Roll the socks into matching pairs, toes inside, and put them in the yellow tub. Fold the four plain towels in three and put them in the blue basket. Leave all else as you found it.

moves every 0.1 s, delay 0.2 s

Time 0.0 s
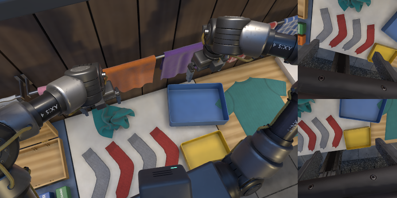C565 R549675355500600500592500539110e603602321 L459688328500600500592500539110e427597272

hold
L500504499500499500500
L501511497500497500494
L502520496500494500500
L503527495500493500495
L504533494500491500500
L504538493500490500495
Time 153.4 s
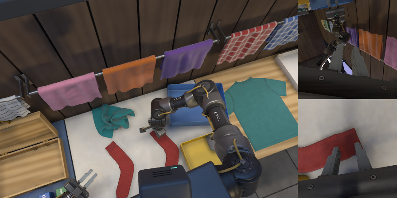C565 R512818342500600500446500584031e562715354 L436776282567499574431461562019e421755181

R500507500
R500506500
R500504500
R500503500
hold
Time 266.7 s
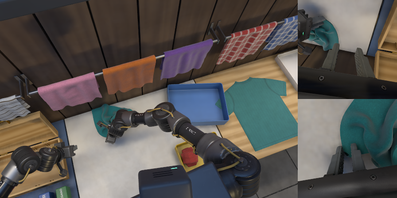C565 R442822337466594506519500598019e519725332 L407774310513591540402518490033e361709234

hold
hold
hold
hold
R501503499500500499495
hold
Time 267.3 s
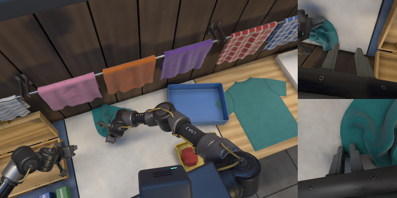C565 R442822337466594506520501598012e519725332 L407774310513591540402518490033e361709234

R500503499500500500503
hold
R501503499499499500495
hold
hold
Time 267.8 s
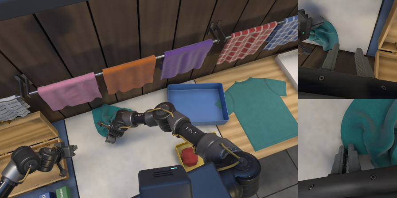C565 R442822337466594506519500598007e519725332 L407774310512591540402518490033e361709234

hold
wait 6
R500500498499501500500
R500496496499502501500
R501494494498502503500
R501494493497502503500
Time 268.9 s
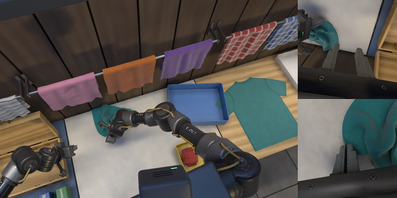C565 R442822337466594506520501598002e520725332 L407774310513591540402518490033e361709234

R502496491496503503500
R502497487496504504500
R504499484496505504500e514506505
R505499480495505504500
R507500477494506503500
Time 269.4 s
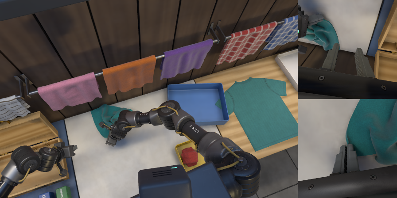C565 R443820331460592503526508596002e526727335 L407774310513591540402518490033e361709234

R507499474493506504500
R508499473493507504500
R508500473493507503500
R508500474493507503500
R507499474494506503500e513510496
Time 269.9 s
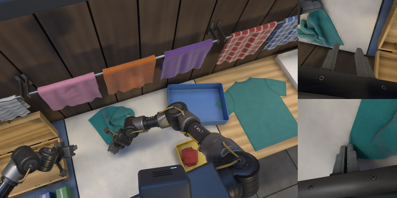C565 R446819320455589498534519592002e533732335 L407774310513591540402518490033e361710234

R507500476494505502500
R506500479495505502500
R505500483495504502500
R504499488497503501500
R502500493498501501500
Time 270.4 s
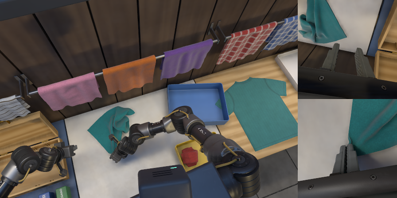C565 R450819307451587493542530585002e541738333 L407774310513591540402518490033e361709234

hold
hold
hold
L501504503499498500500
L503509508497495500504
L505515513495492500500
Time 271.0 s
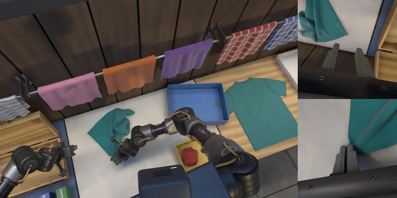C565 R450819305450586492543532584002e542739332 L407774310513591540402518490033e361709234

L506519516493490500500e512508532
L507522520492487500497e513504538
L506524522492485500500e516502542
L507526524492484501508e519501544
L508528525492483501500e524503545
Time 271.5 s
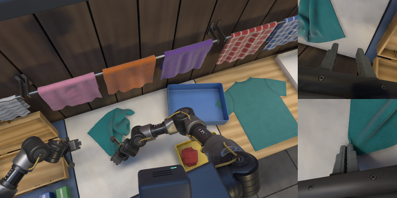C565 R450819306450586492543532584002e542739332 L409783318507594532406517471037e367713251

L508529526492483502500
R500500500 L508530525492483502500
L507529524493484503500
L506529522494485503500
L506527519495487503500
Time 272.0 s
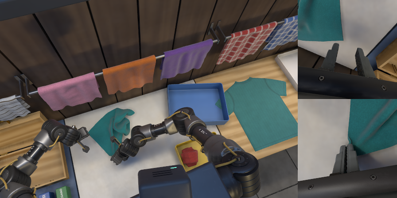C565 R450819306450586492543532584002e542739332 L413797331497598519418509443035e382717271

L505526516496489503500
L503524512497492502500
L502521509498494501500
L500518506
L499517503
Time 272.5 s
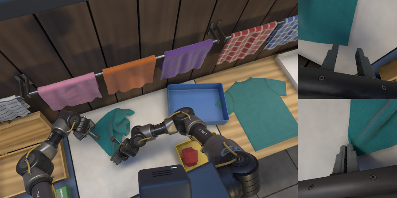C565 R450819306450586492543532584002e542739332 L415811339491599509430500428035e396721282

L498518502
L499517501
L499515501
L499513501
L499510501
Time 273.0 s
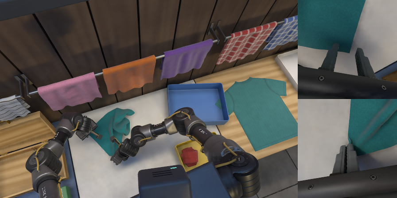C565 R450819306450586492543532584002e542739332 L415819340491599509432500427035e400724283

L500506500
L500503500
hold
hold
L500502500500500501503
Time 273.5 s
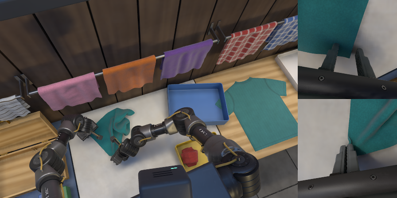C565 R450819305450586492543532584002e542739332 L415823341490599509432500427035e402725283

L500502500500500501503
L500502499500500500496
hold
L500503499499500500495
hold
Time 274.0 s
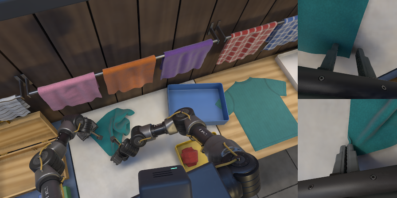C565 R450819305450586492543532584002e542739332 L415823341490599510431501427034e402726283

hold
hold
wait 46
L499502498499500501490
L499502498499500501490
L499502499500500500490
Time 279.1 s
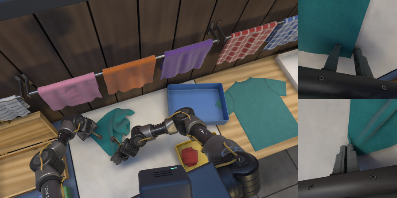C565 R450819305450586492543532584002e542739332 L415823341490599510431500427029e402726283

hold
hold
hold
L500502499499500501491
hold
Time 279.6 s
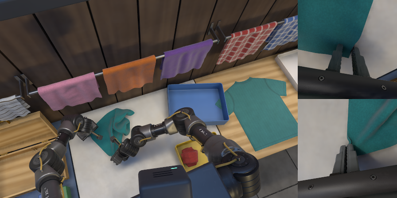C565 R450819305450586492543532584002e542739332 L415823341491599510431501427020e402726283

hold
L500503499
L500503499500500500495
hold
hold
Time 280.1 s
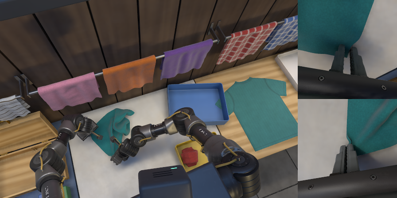C565 R450819305450586492543532584002e542739332 L415822341490599509431500427009e402725283

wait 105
L501501499500500500504
L501500499500500500503
L500498500
L500497500500500500506
L501496501
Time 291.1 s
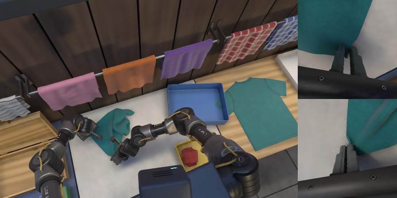C565 R450819306450586492543532584002e542739332 L415822341490599510431500427012e402725283

L503497502501500501518
L504497504502500502500
L505498505503500503509
L505498505503500503500
L504499504502500503500
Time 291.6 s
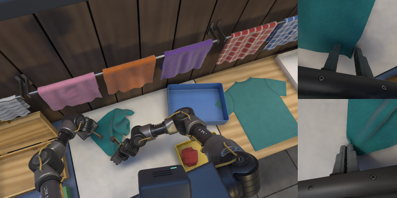C565 R450819306450586492543532584002e542739332 L416821342488598512431500427036e402725283

hold
hold
hold
L500501500
L500503500500500500504
L500505499
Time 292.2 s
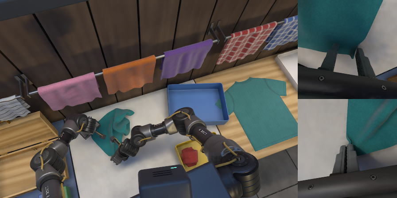C565 R450819306450586492543532584002e542739332 L417820343485598514431500427036e403725283

L499505499
L499504499500500500497
L499504499
L500503499500500500496
hold
